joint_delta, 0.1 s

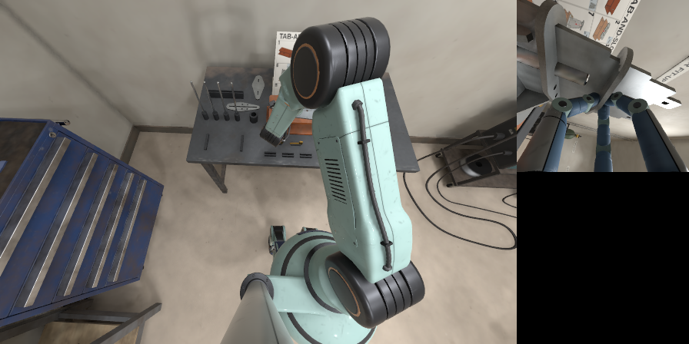R joints -23 45 114 52 -85 -7, 595 58 1002, 88 -48 2, -7 -9 99, 1, tips 0 -13 146, 7 2 145, -4 4 143. Torso joints 276. Base. Camera 29 213 1500, 37 2 -93, 5 -100 0

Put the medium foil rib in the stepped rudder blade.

R501511496498495505517t500530479i488484489m511478485 B500500500
